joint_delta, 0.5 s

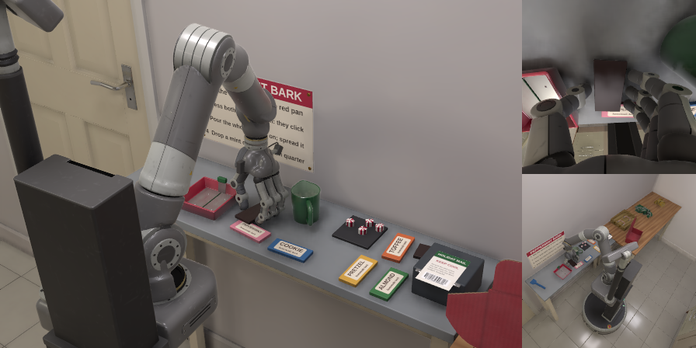R joints 18 23 28 116 -29 59 101, 500 45 26, -11 -1 -99, -16 -99 3, 59, tips 0 -43 176, 30 40 178, 0 40 178, -30 40 178. Torso joints 669. Camera -762 -854 1049, 71 49 -51, 55 -84 -5

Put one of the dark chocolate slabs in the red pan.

R501500500500501499499488t500505500i500491500m500496500r500493500
